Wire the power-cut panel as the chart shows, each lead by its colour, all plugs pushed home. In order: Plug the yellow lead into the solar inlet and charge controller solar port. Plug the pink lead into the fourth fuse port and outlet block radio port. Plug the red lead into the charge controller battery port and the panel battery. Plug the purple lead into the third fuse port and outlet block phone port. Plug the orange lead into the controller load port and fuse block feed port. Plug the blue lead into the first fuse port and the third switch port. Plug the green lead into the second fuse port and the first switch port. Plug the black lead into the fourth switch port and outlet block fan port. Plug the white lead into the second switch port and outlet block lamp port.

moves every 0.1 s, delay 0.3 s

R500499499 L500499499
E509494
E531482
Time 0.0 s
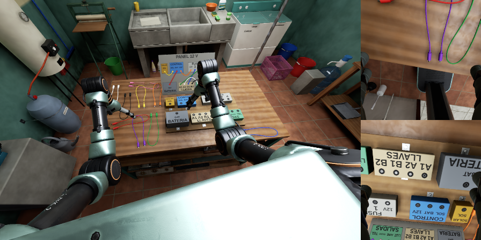C557 R528646370500600500403500474126t500425646i512574647m488574647e546613296 L418646343500600500597500526126t500575645i512426647m488426647e435611268 E485557

E553468
E561464
E548471
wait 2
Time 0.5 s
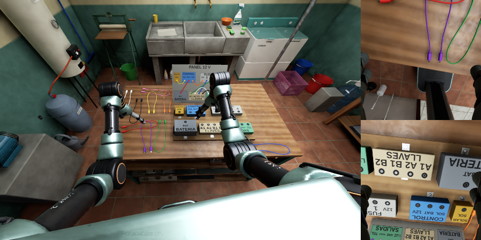C551 R551648361500600500400500491126t500425646i512574647m488574647e557615286 L438648353500600500600500509126t500575645i512426647m488426647e443613277 E494551

hold
hold
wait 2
R495500502503506506500t500502500i500498500m500498500 L498494505501499500500t500497500i500503500m500503500
R489500505506514512500t500511500i500489500m500489500 L497488511502498500500t500489500i500511500m500511500
R484498507507520519500t500512500i500488500m500488500 L496482518504497500500t500488500i500512500m500512500
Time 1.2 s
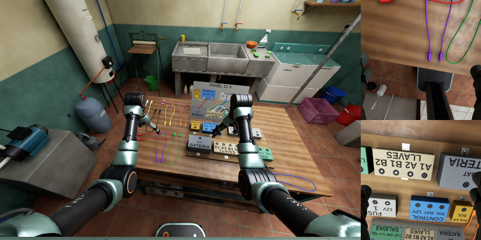C548 R563649355500600500400500500126t500425646i512574647m488574647e562616279 L450649357500600500600500499126t500575645i512426647m488426647e448615281 E500548

R480495507506524523500t500511500i500489500m500489500 L495480521504496500500t500489500i500511500m500511500
R478489507504525526500t500508499i500490499m500490499 L495478522505496500500t500492500i500511500m500511500
R478485505501525528500t500506500i500489500m500489500 L494477521505496500500t500494500i500511500m500511500
R479480502498524529500t500505500i500489500m500489500 L493476521505495500500t500495500i500511500m500511500
R480478500496522529500t500506500i500488500m500488500 L493475521504495500500t500494500i500511500m500511500
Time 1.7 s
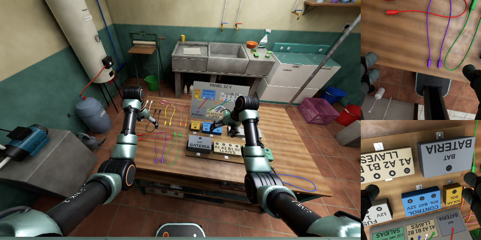C548 R555648359473595513409470530106t500438646i512561647m488561647e569619274 L448642366500600505600500505106t500562646i512439647m488439647e446608288 E500548

R482474498493521530500t500507500i500489500m500489500 L494475519504496500500t500493500i500511500m500511500
R483470496490520531500t500508500i500489500m500489500 L494474519505496499500t500492500i500511500m500511500
R486466495488518531500t500508500i500488500m500488500 L493474519505495499500t500492500i500505500m500505500
R488465493486516530500t500509500i500488500m500488500 L492473518505495499500t500491500i500505500m500505500
R490463492484514530500t500509500i500488500m500488500 L492473517505495499500t500491500
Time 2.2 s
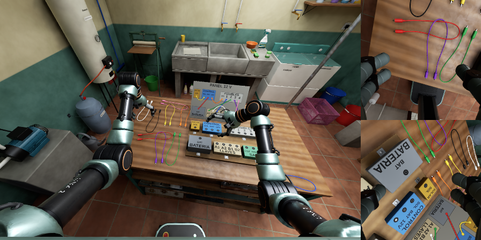C548 R545638360440576526450439561083t500446646i512546647m488546647e578620269 L446631377499599512599499512083t500554646i512454647m488454647e444601295 E500548

R491463491482512530500t500509500i500488500m500488500 L493473516504496499500t500502500i500501500m500501500
R494461490481510531500t500510500i500495500m500495500 L493471515504496499500t500494499i500508499m500508499
R497461489480509530500t500512500i500494500m500494500 L493471514505495499500t500497500i500501500m500501500
R500461488478506530500t500512500i500497500m500497500 L492471514505495499500t500496500
R501462488478504529500t500503499i500496499m500496499 L492471513504495499500t500498500
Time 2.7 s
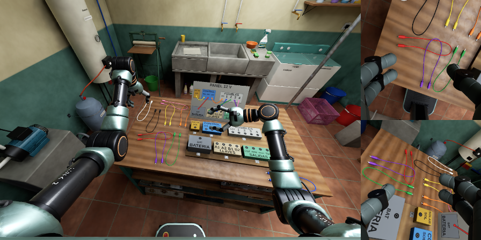C548 R538618357415543531505447585054t500458646i512529647m488529647e587620263 L442617388500598520598496520065t500543646i512461647m488461647e441590302 E500548

R502469490482503523500t500512497i500490497m500490497 L494476509504496499500
R501478492487501515500t500503499i500498499m500498499 L496484505503498499500
R500488495493500508500t500511498i500494499m500494499 L497492502502499499500
R500495498498500503500t500500501i500505501m500505501
Ri500504501m500504501
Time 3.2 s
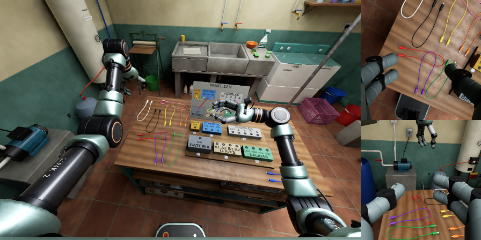C548 R538599352406509532531492595034t500471645i512522646m488522646e594619257 L439603395499596527596493528060t500540646i512463647m488463647e438580307 E500548

hold
hold
hold
R499499498 L499498497
R498498497 L499498497
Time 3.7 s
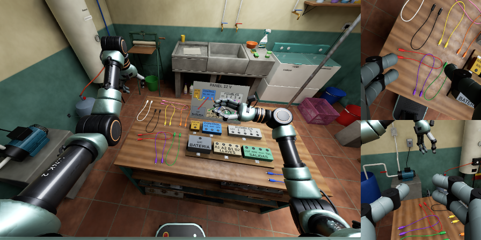C548 R538596351405504532532500595030t500476645i512523646m488523646e595618257 L438601396500596528595491529060t500540646i512462647m488462647e438579307 E500548

L499498497
hold
hold
hold
Lt500503501i500496501m500496501
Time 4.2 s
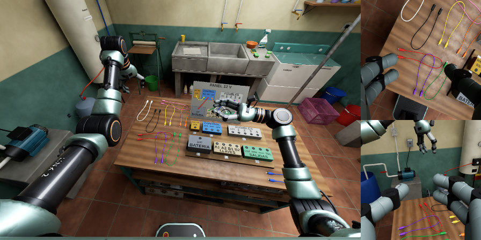C548 R538595351405504532532500595031t500476645i512523646m488523646e595618256 L438601396500596528595491529060t500540646i512462647m488462647e438579307 E500548

Lt500514503i500485502m500485502
Lt500523503i500473502m500473502
Lt500531499i500471499m500471499
Li500479498m500479498
Li500487497m500487497
Lt500506498
Lt500502499
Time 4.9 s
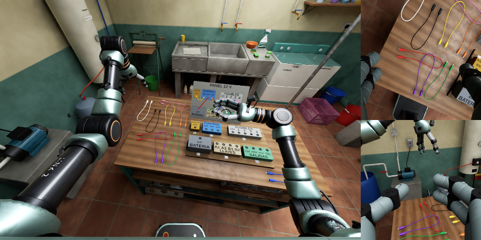C548 R538595351405504532532500595031t500476645i512523646m488523646e595618256 L438601396500596528595491529114t500566648i512435649m488435649e438579307 E500548

hold
B502505494
B507516481
B514529465
B521541451
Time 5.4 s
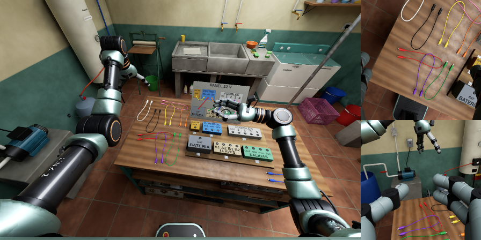C548 R538595351405504532532500595031t500476645i512523646m488523646e595618256 L438601396500596528595491529126t500575645i512427647m488427647e438579307 E500548

B525548442
B527553436
B528555433
B528552435
B524545444
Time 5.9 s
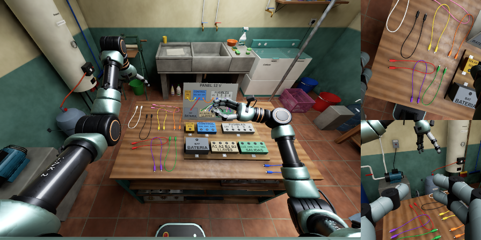C548 R537595352405504532532500595031t500476645i512523646m488523646e595619257 L438601396500596528595491529126t500575645i512427646m488427646e438579308 E500548

B519537453
B512525469
B506513483
hold
hold
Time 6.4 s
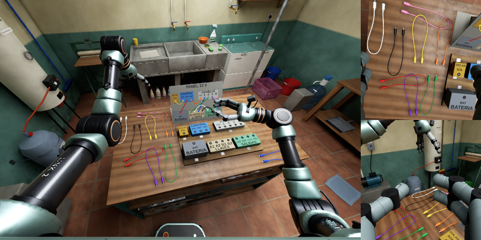C548 R538596351405504532532500595031t500476645i512523646m488523646e597618256 L438601396500596528595491529126t500575645i512427646m488427646e440579305 E500548

hold
hold
hold
hold
R498499499
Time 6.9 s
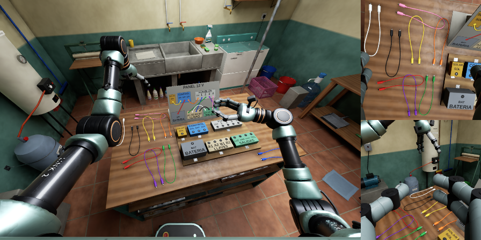C548 R537595351405503532532500595031t500476645i512523646m488523646e594618257 L438600396500596529595492529126t500575645i512427646m488427646e437579308 E500548

hold
hold
hold
hold
R499503499e498504503 L499503499e500501501
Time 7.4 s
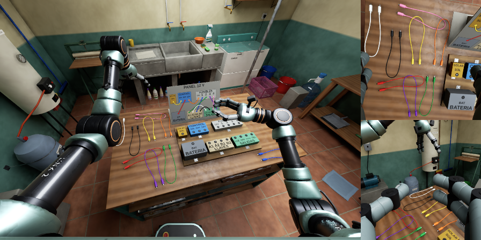C548 R538596351405504532532500595031t500476645i512523646m488523646e595618256 L438601396500596528595491529126t500575645i512427646m488427646e438579307 E500548

R498508499e498509503 L499508499e500506501
R499513499e498515502 L499514498e500512501
R500518499e498519502 L500518498e500517501
R500522499e498522502 L500522498e500520500
R500526498e497523501 L500526499e500522500
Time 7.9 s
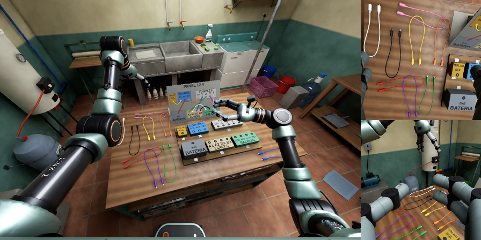C548 R538596351405504532532500595031t500476645i512523646m488523646e595618256 L438601396500596528595491529126t500575645i512427646m488427646e438579307 E500548

R499524498e497522501 L499524499e500521500
R499520499e498521502 L499520498e500519501
R499519499e498521503 L499519498e500518501
R500520498e498521502 L499520498e500519501
R500519498e499521502 L499519499e500518501
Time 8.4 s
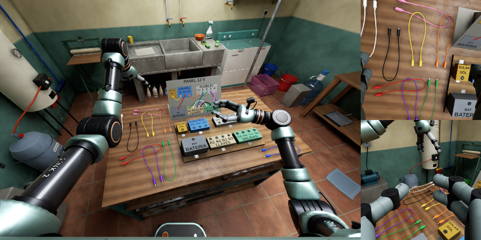C548 R538597351405504532532500595031t500476645i512523646m488523646e595618256 L438602396500596528595491529126t500575645i512427646m488427646e438579307 E500548

R500520499e499521502 L500519499e500519501
R499520499e498522503 L500520498e500519501
R499521499e498522502 L500521498e500520501
R499521499e498522502 L499521498e500520501
R500521499e498522502 L499521499e500520501
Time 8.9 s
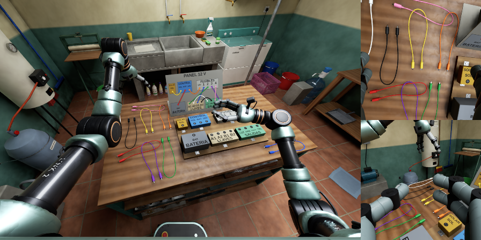C548 R538597351405504532532500595031t500476645i512523646m488523646e595619256 L438602396500596528595491529126t500575645i512427646m488427646e438580307 E500548

R500519498e499521502 L499520499e500519501
R500520498e499521502 L500521498e500519501
R499519499e498521502 L500519498e500519501
R499520499e498521502 L499519498e500519501
R500519499e499521502 L499519499e500518501
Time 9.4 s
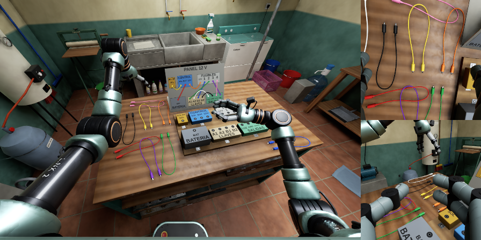C548 R538597351405504532532500595031t500476645i512523646m488523646e595619256 L438602396500596528595491529126t500575645i512427646m488427646e438580307 E500548

R500520498e499522502 L499521499e500519501
R500517499e499521503 L500517499e500517502
R499513499e500518504 L500512498e500514502
R499507499e499512503 L500507498e500508501
hold
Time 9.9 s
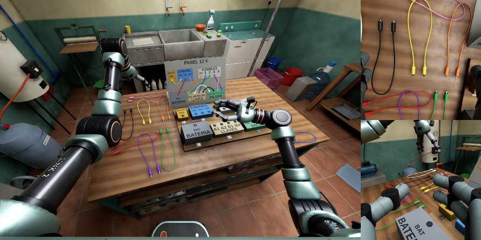C548 R538597351405504532532500595031t500476645i512523646m488523646e595618256 L438602396500596528595491529126t500575645i512427646m488427646e438579307 E500548

hold
R500500498
hold
hold
L499514493496500500500t500493500i500506500m500506500
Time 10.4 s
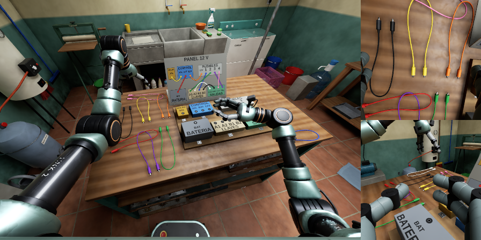C548 R538595351405504532532500595031t500476645i512523646m488523646e595618257 L438600396500596528595491529126t500575645i512427646m488427646e438579307 E500548

L499529486491500500500t500487500i500512500m500512500
L498543480488500500500t500488500i500512500m500512500
L498552477486500500500t500490500i500511500m500511500
L498557476486500500500t500493500i500511500m500511500
L498556477488500500500t500495500i500512500m500512500
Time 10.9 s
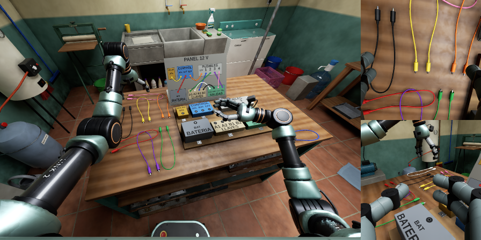C548 R538596351405504532532500595031t500476645i512523646m488523646e595618257 L438609392500598520595494529114t500566646i512435647m488435647e438581307 E500548

L499544484493500500500t500495500i500511500m500511500
L499531491497500500500t500494500i500511498m500511498
L500516496499500500500t500493500i500512493m500512493
Lt500492500i500507496m500507496
Lt500491499i500505494m500505494
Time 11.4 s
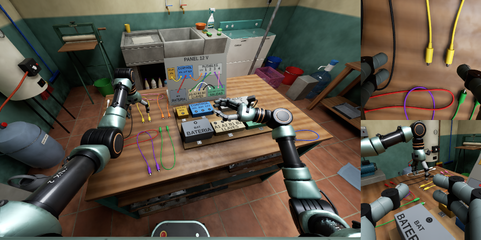C548 R538596351405504532532500595031t500476645i512523646m488523646e595618257 L437636382500600501595500530088t500556646i512451647m488451647e438590303 E500548

Lt500491495
Lt500491492
Lt500494501i500505498m500505498
Lt500500499i500500499m500500499
L499499499t500498499i500501500m500501500
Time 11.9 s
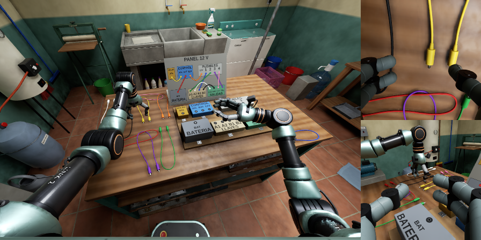C548 R538596351405504532532500595031t500476645i512523646m488523646e595618257 L437639382500600500595500530063t500542642i512462639m488462639e438591302 E500548

Lt500491497i500504500m500504500
Lt500498497i500499500m500499500
Lt500501497i500498500m500498500
hold
L499503498
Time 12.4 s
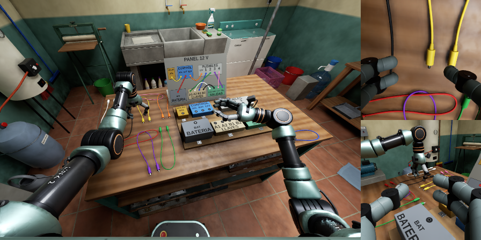C548 R538596351405504532532500595031t500476645i512523646m488523646e595618257 L437639382500600500595500530052t500535640i512465638m488465638e438590302 E500548

L499511498500501499500
L499517498
L499517498
L499512499
hold
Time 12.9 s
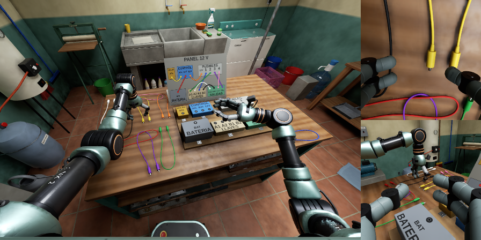C548 R538596351405504532532500595031t500476645i512523646m488523646e595618257 L437643382501600500596499529059t500539637i512462638m488462638e437591302 E500548

hold
hold
L500499498
L500500498
L500503498
L500504499
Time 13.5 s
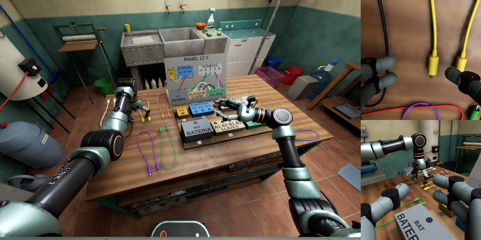C548 R538596351405504532532500595031t500476645i512523646m488523646e595618257 L437646382501600500596499529059t500539637i512462638m488462638e437591302 E500548

L500505498
L500505498
L499505498
L499504499
L499504499500500501500
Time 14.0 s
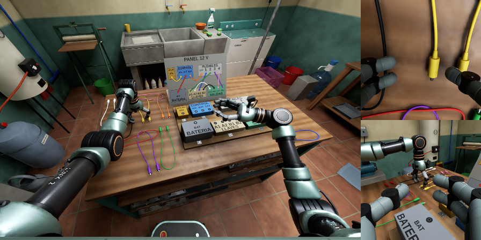C548 R538596351405504532532500595031t500476645i512523646m488523646e595618257 L437649382501600500596499529059t500539637i512462638m488462638e437592302 E500548

L500505498
L500505498
L500505498
L499498498
Lt500501501
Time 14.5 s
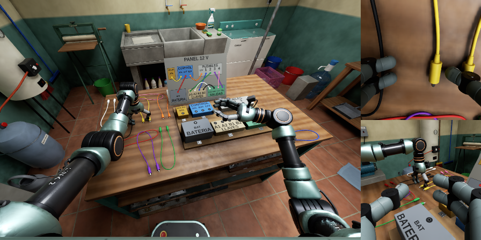C548 R538596351405504532532500595031t500476645i512523646m488523646e595618257 L437651382500600500596500529059t500539637i512462638m488462638e438592302 E500548

hold
hold
hold
hold
L500497499
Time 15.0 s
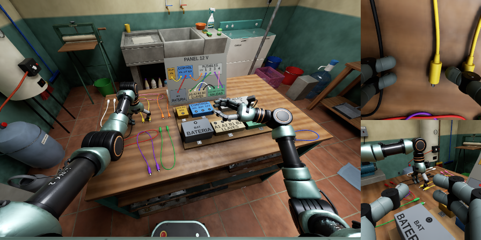C548 R538596351405504532532500595031t500476645i512523646m488523646e595618257 L437651382500600500596500529060t500539638i512462638m488462638e438592302 E500548

L500496499501501500500
L504497499
L508499500
L511499502
L512499502
L508499501
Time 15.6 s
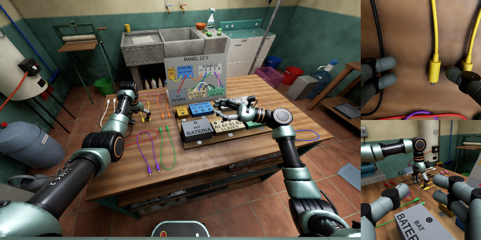C548 R538596351405504532532500595031t500476645i512523646m488523646e595618257 L438651382500600501596500528060t500539638i512462638m488462638e438592301 E500548

L502499499
hold
Lt500498497i500504494m500504494
Lt500488492i500512492m500512492
Lt500488492i500512493m500512493
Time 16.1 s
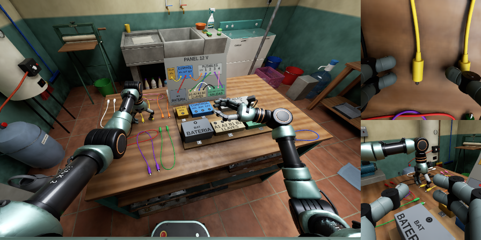C548 R538596351405504532532500595031t500476645i512523646m488523646e595618257 L442651383500600501596500528060t500539638i512462638m488462638e440590303 E500548

Li500511496m500511496
Li500506499m500506499
Lt500498500i500505500m500505500
Lt500498500
Lt500496500
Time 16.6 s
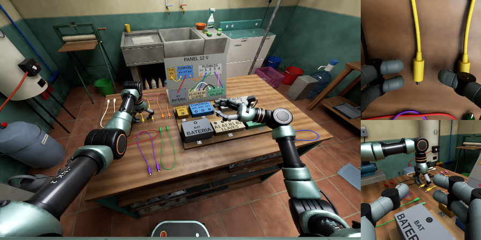C548 R538596351405504532532500595031t500476645i512523646m488523646e595618257 L442651383500600501596500528037t500528630i512474631m488474631e440590303 E500548

Lt500494499i500500499m500500499
L499502498t500493499i500502499m500502499
L498506498t500501500i500501500m500501500
L498507498t500500499i500503499m500503499
L499505498t500502501i500500501m500500501
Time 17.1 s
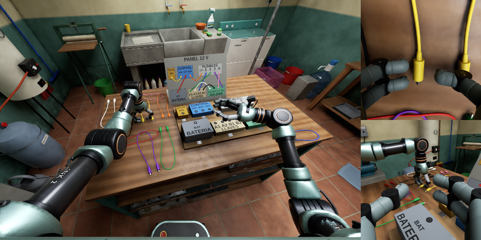C548 R538596351405504532532500595031t500476645i512523646m488523646e595618257 L442651383500600501596500528028t500524629i512479631m488479631e440590303 E500548

hold
hold
Lt500496500i500504500m500504500
Lt500494500i500505500m500505500
Li500505500m500505500
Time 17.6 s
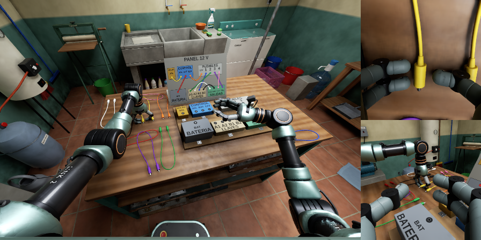C548 R538596351405504532532500595031t500476645i512523646m488523646e595618257 L441654383500600501596500528025t500522629i512480631m488480631e440590303 E500548

Lt500496500i500505500m500505500
Lt500497500i500505500m500505500
Li500505500m500505500
Lt500497500i500505500m500505500
Lt500499499i500502499m500502499
